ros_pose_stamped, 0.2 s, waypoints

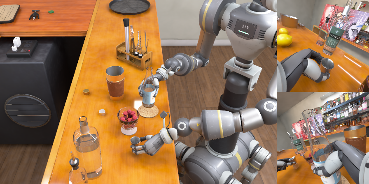R 467 -220 120, 72 51 -47, 64 -75 17, 42, tips 15 10 104, 17 66 105, 4 63 107, -11 66 102, -23 64 92. L 676 -87 60, 21 -82 -54, -96 -28 5, 25, tips 13 -20 104, 20 -58 105, 5 -57 105, -8 -35 48, -18 -34 44. Camera 1188 441 923, -55 -55 -63, -71 71 0
right_pose: {position: {x: 0.4665, y: -0.2197, z: 0.1204}, orientation: {x: -0.788, y: -0.335, z: -0.505, w: 0.110}}
right_gripper: {position: 0.0423}
right_thumb: {thumb_x: 0.0146, thumb_y: 0.0096, thumb_z: 0.1043}
right_index: {index_x: 0.0169, index_y: 0.0659, index_z: 0.1050}
right_middle: {middle_x: 0.0043, middle_y: 0.0630, middle_z: 0.1073}
right_ring: {ring_x: -0.0107, ring_y: 0.0664, ring_z: 0.1022}
right_little: {little_x: -0.0233, little_y: 0.0640, little_z: 0.0915}
left_pose: {position: {x: 0.6755, y: -0.0870, z: 0.0597}, orientation: {x: 0.710, y: -0.515, z: 0.371, w: 0.306}}
left_gripper: {position: 0.0253}
left_thumb: {thumb_x: 0.0128, thumb_y: -0.0198, thumb_z: 0.1042}
left_index: {index_x: 0.0201, index_y: -0.0580, index_z: 0.1051}
left_middle: {middle_x: 0.0053, middle_y: -0.0575, middle_z: 0.1049}
left_ring: {ring_x: -0.0080, ring_y: -0.0345, ring_z: 0.0479}
left_little: {little_x: -0.0178, little_y: -0.0336, little_z: 0.0439}

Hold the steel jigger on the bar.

right_pose: {position: {x: 0.4630, y: -0.2204, z: 0.0968}, orientation: {x: -0.789, y: -0.337, z: -0.503, w: 0.108}}
right_gripper: {position: 0.0278}
right_thumb: {thumb_x: 0.0177, thumb_y: 0.0565, thumb_z: 0.0873}
right_index: {index_x: 0.0171, index_y: 0.0551, index_z: 0.1045}
right_middle: {middle_x: 0.0041, middle_y: 0.0419, middle_z: 0.1002}
right_ring: {ring_x: -0.0105, ring_y: 0.0609, ring_z: 0.1014}
right_little: {little_x: -0.0230, little_y: 0.0618, little_z: 0.0915}
left_pose: {position: {x: 0.6759, y: -0.0865, z: 0.0537}, orientation: {x: 0.710, y: -0.514, z: 0.372, w: 0.306}}
left_gripper: {position: 0.0103}
left_thumb: {thumb_x: 0.0135, thumb_y: -0.0323, thumb_z: 0.1015}
left_index: {index_x: 0.0194, index_y: -0.0515, index_z: 0.1038}
left_middle: {middle_x: 0.0050, middle_y: -0.0514, middle_z: 0.1026}
left_ring: {ring_x: -0.0080, ring_y: -0.0342, ring_z: 0.0483}
left_little: {little_x: -0.0175, little_y: -0.0336, little_z: 0.0439}
